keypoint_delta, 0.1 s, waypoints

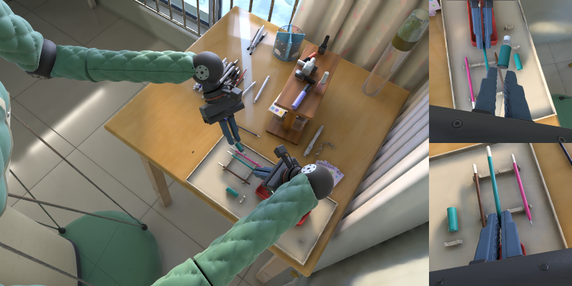R 146 867 383, -52 73 44, 62 -3 78, 5. L 66 778 447, 36 71 -61, -86 0 -51, 11. Base. Camera 1682, 1 87 49, 100 -2 0

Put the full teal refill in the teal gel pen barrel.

R502469463512501516509501506 L500500500509500505491500494 B500500500
